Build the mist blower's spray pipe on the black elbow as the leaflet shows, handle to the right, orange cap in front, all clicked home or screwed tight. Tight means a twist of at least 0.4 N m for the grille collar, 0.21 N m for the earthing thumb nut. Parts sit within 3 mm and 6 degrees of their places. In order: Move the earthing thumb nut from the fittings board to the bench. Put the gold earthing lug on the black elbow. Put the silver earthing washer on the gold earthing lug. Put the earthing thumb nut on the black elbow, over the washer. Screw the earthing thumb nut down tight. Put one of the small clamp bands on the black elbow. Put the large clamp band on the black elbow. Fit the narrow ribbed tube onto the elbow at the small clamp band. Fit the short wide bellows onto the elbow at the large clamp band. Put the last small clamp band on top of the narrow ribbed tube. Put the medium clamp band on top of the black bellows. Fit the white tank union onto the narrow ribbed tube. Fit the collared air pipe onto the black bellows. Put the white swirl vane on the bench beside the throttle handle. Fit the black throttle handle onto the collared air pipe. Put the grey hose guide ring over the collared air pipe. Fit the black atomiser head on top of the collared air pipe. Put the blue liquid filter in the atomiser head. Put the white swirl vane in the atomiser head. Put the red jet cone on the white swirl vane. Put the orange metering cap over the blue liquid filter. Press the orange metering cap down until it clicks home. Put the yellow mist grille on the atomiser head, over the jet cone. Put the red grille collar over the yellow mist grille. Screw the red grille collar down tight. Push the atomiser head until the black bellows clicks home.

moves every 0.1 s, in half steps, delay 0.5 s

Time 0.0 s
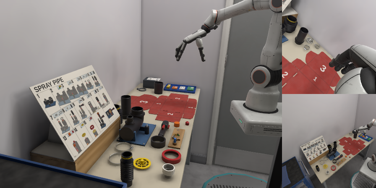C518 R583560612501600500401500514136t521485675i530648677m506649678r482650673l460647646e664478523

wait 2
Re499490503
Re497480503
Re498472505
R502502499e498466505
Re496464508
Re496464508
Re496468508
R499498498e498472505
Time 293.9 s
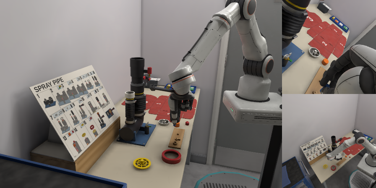C518 R539608490501600509523491597000t521558676i534578678m508575677r486561580l469559572e602487497

R479380531
R475386541501502504500
R462406559501502504500
R447424577501500504500
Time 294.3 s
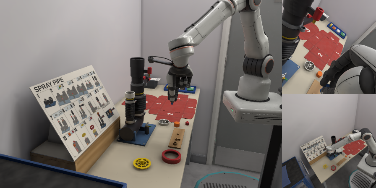C518 R535582495498600508523492597000t521558676i534578678m508575677r486561580l469559572e612477506

R439438588499500504500
R436444594499500504500
R442454587501500504500
R450468574502500506500
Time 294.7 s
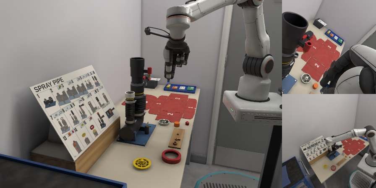C518 R530557503495600508524494597000t521558676i534578678m508575677r486561580l469559572e618472512

R470500545t502511496m500496498
R489524521
R500522506
R503506501
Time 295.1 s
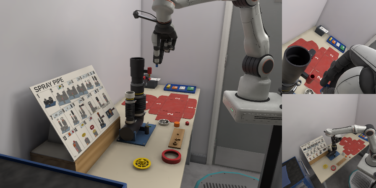C518 R517544521493600507524495597000t521558676i534578678m508575677r486561580l469559572e616472518

hold
R503500501
R501500502502500499500
R497502497508498493500
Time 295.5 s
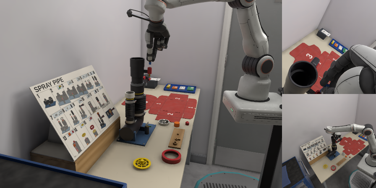C518 R511545530492599507524495597000t521558676i534578679m508574677r486561580l469559572e613473520

R494504489513498484500
R491508488515500484500
R492508490514500486500
R498504494
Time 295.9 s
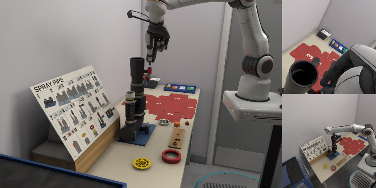C518 R511546530491599508524494597000t521558676i534578679m508574677r486561580l469559572e612473520

R502500499504500499500
hold
hold
R503504503497498499500
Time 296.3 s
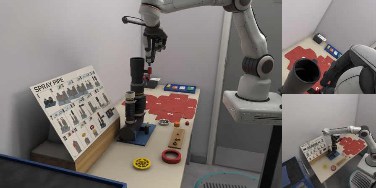C518 R510547528501598517523483596000t521558676i534578679m508574677r486561580l469559572e606478516

R505510502
R505514502
R503516503
R503516503
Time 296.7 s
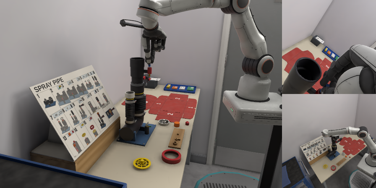C518 R510547528503598520522480595000t521558676i534578679m508574677r486561580l469559572e603480515

R503516503
R503510501
hold
hold
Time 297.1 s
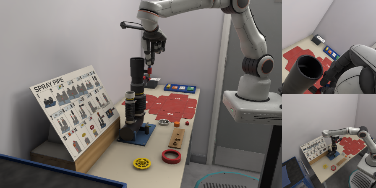C518 R510550528503598519521481596000t521558676i534578679m508574677r486561580l469559572e603480515

Rt501510497
Rt501505498i499496498m500499500r500499502l501499502
Rt500497500i499502499m500506501r500499505l501498505
Rt500491501i500506500m501510502r500497512l502496508
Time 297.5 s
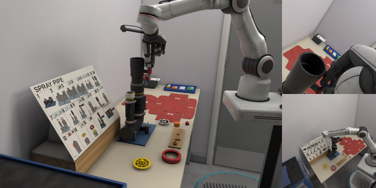C518 R510553528503598519521481596000t521558676i534578679m508574676r486561580l469559572e603480515

Rt500491501i500506500m501510502l501498509
Ri500504500m501509502l500499506
Rm501508502r500500503
Rm500508503l500500502
R503496503m500506502l501500501
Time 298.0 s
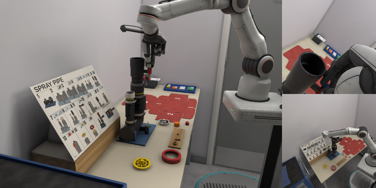C518 R510553528503598519521481596000t521556676i534580678m508576676r486559584l469557576e603480515

R503480503i500499500m500499500
R503466503m500496499
R503462503
R503468501
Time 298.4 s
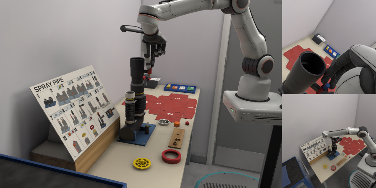C518 R510553527503598519521481596016t521548677i534586678m509585678r486557593l469556584e603480515

R503480501
hold
hold
hold
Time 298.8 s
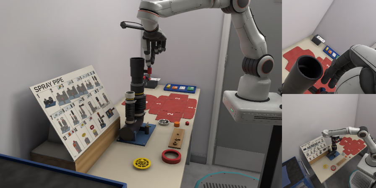C518 R510547528503598519521481596015t521548677i534585678m509585678r486557593l470556584e604479515

hold
hold
hold
R505498502
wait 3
R516488513t500499500i500501500m500501500
R534480528500498500500
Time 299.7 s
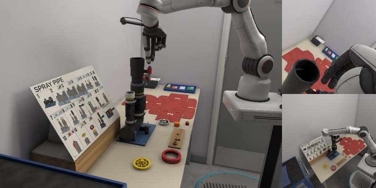C518 R510545528503598519521481596015t521548677i534585678m509585678r486557593l470556584e604479515

R558482549498496501500
R574500562497494499500
R571538559497494499500
R554578544498494501500
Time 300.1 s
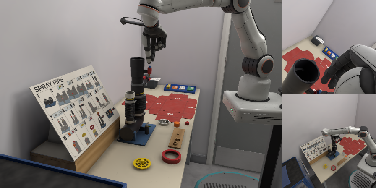C518 R510545528503598519521481596015t521548677i534585678m509585678r486557593l470556584e604479515

R533606526498494501500
R520618514497492499500
R515626512497494499500
R513628512498494501500
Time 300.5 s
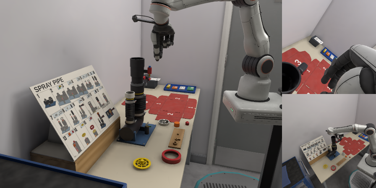C518 R523544539502598518518482597017t521547677i534586678m509586678r486557593l470556584e617471521

R513626512498492501500
R514622510496492501500
R514624510496494501500
R515622512496494501500
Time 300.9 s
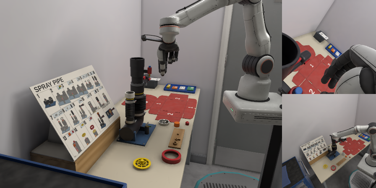C518 R530572544502599516512484598017t521547677i534586678m509586678r486557593l470556584e621470524

R512612510498494501500
R512600509498494501500
R506578506498496501500
R503552503498498501500
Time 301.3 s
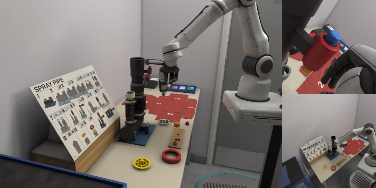C518 R532596546501599514507486599017t521547677i534586678m509586678r486557593l470556584e614472522

R503526501
hold
hold
hold
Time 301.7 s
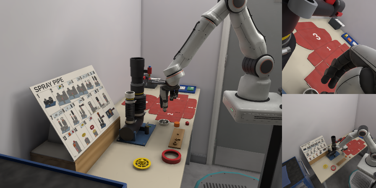C518 R534620548501599513503487599017t521547677i534586678m509586678r486557593l470556584e602479520

hold
R501498502
hold
R500500500
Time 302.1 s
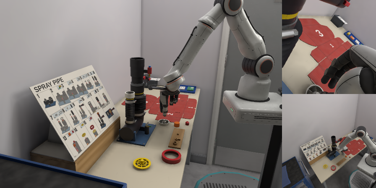C518 R534625548500599512502488599017t521547677i534586678m509586678r486557593l470556584e598482519

R500500500
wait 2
R503514503
R503530503
R503542503
R501540502
R503536501
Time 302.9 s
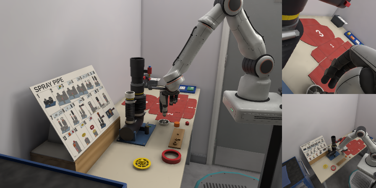C518 R534625548500599512502488599017t521547677i534586678m509586678r486557593l470556584e598482519

R503528501
R503516503
hold
hold
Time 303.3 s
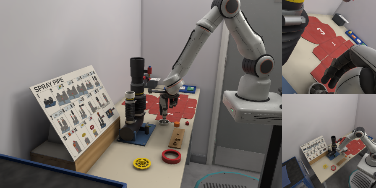C518 R534631548501599512502488599017t521547677i534586678m509586678r486557593l470556584e594485519

hold
Rt500503500i500497500m500497500
Rt500505500i500494500m500495500
Rt500505500m500494500
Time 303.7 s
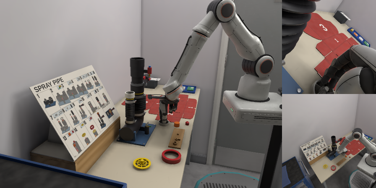C518 R534638548501599512502488599017t521547677i534586678m509586678r486557593l470556584e590489518

Rt500505500i500494500m500494500
Rt500501500i500494500m500498500
Ri500494499m500500499
Rt500506498i499498499m500497498
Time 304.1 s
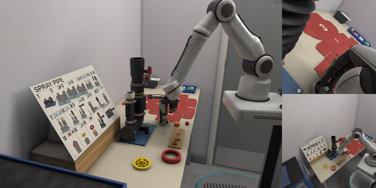C518 R534638548500599512502488599016t521548677i534585678m509585678r486557593l470556584e590489518

Rt500509498i499499499m500495498r500500497l500500498
Rr500500496l500500496
Rt501509497m499494498r500500496
R502496499t501509497i499498499r500500496l501501496
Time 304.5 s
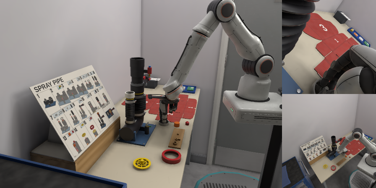C518 R534637548500599512502488599006t522551677i534577679m509580679r486557593l470556584e590489518

R502484499t501510497m499493497r500501496l501501497
R503470501
R501462502t501511497i500497499m500492497r500501497l500501497
R501464502t501512496i500496498m500491496r499501497
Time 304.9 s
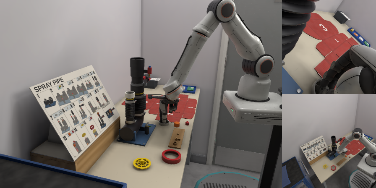C518 R534638548500599512502488599004t521553677i533576678m510581679r486557591l470556582e590489518

R503478501
Rt501513495i499496498m499490495r500501497l500501498
hold
Rr500501497l500501497
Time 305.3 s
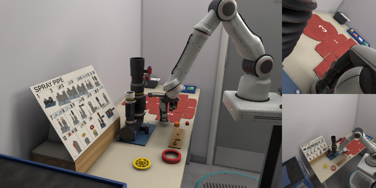C518 R534634548500599512502488599003t522554676i533576678m509581679r486558586l470557578e592487518

R503494501
R506476500r499502498
R512452498
R524426491
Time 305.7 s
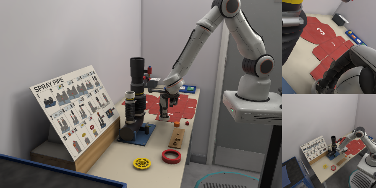C518 R534630548500599512502488599001t522556676i533574677m509582679r486559583l469558575e595484519

R536406487502500499500
R541392485502498499500
R543388484
R545384484501498497500
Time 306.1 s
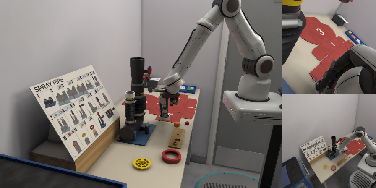C518 R535628548500599512502488599000t522556676i533574676m509582679r486560580l469559572e597483519

R539382486503498497500
R522380485
R502380487501498497500
R472384489501498497500
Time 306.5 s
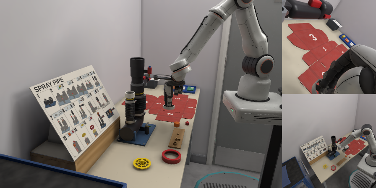C518 R542605545500599513501487599000t522556676i533574676m509582679r485561580l469559572e619470522

R448388491503498497500
R428398494
R418406496502498499500
R412410498502498499500
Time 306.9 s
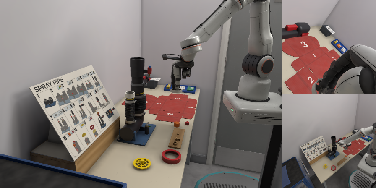C518 R549583542500599514500486599000t522556676i533574676m509582679r485561580l469559572e635466526

R412410498502498499500
R411408496503498501500
R413412495503498501500
R411420496503498501500
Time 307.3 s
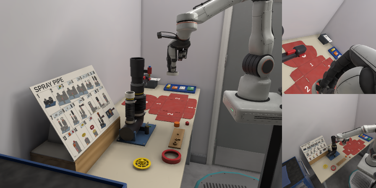C518 R539558540501599515498485599000t522556676i533574676m509582679r485561580l469559572e637465527

R406434494503496501500
R412482487
R425532482
R453554487503498503500
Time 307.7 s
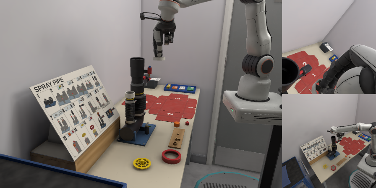C518 R520538539502599516497484599000t522556676i533574676m509582679r485561580l469559572e624468524

R482548496
R498528501
hold
hold
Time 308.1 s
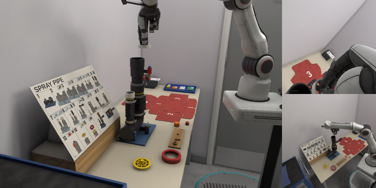C518 R501526537502598517496483598000t522556676i533574676m509582679r485561580l469559572e606477519

hold
R502500499502496506500
R503502497505492509500
R505502496508492510500
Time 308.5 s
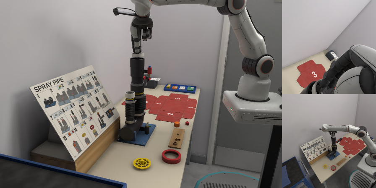C518 R495536535502598519495481598000t522557675i533573676m509581679r485561580l469559572e601481517

R504504499507492508500
R503502501504496505500
hold
hold
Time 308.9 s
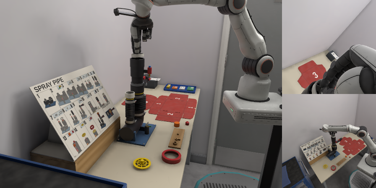C518 R494536535500598520494480598000t522557675i533573676m509581679r485561580l469559572e602480517

hold
hold
hold
R505496502
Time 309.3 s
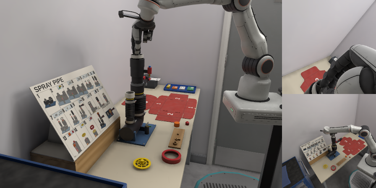C518 R494537534493597524490475596000t522557675i533573676m509581679r485561580l469559572e606477517

Rt500512496i499497499m500492497
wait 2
R504504501500498500500
R505508502t499507498i500499500m499494497
R505510502
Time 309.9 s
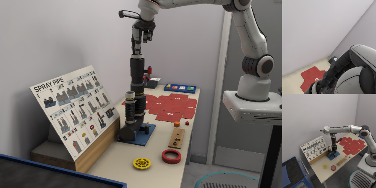C518 R494537534493597524490475596000t522557675i533573676m509581679r485561580l469559572e606477517

R503508503
R503506501m500494498
Rt500509497i499498499
Rt500507497
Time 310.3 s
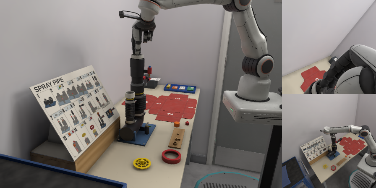C518 R495538534493597524490475596000t522557675i533573676m509581679r485561580l469559572e607477517

hold
R503498503
R503506503i500499500
R503516503
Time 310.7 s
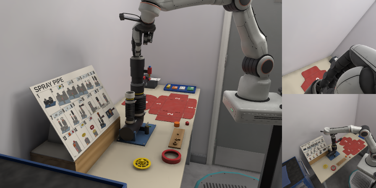C518 R495540534493597524490475596000t522557676i533573677m509581679r485561580l469559572e606477517

R503520501
R503518501
R503510501
hold
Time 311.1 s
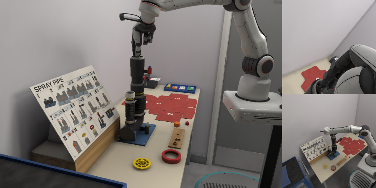C518 R495540534493597524490475596000t522557675i533573676m509581679r485561580l469559572e607477517

hold
hold
Rt500504499m500497499
Rt499500500i500500501m500499500
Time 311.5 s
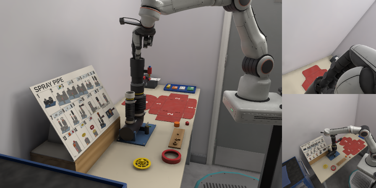C518 R495544534493597524490475596000t522557675i533573677m509581679r485561580l469559572e606477517

Rt500499500i500501500m500501500
Rt500498500i500502500m500502500
Rt500498500i500503500m500502500
Rt500498500i500504500m500502500
Ri500505500m500502499r500499502l500499502
Rt500498501i500506501m500501499r500500505
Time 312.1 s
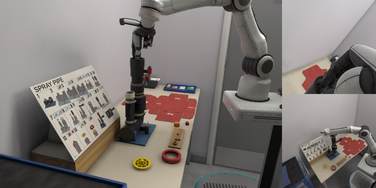C518 R495544534493597524490475596000t522556676i533573677m509581679r485561580l469559572e606477517

Rt500497501m500500499r500498505l501498507
Ri501503501r501496506l501499504
R503490503t500497500r500497505
R503474501r500498504l501500502
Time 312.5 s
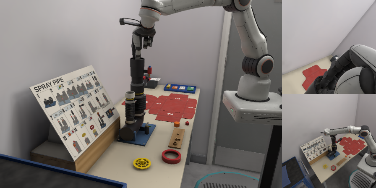C518 R495544534493597524490475596005t522554675i533576677m509583679r485561580l469559572e606477517

R504464501r500500503
R503462501r500500503l500500502
R501472504r500500503l500500502
Rl500500502
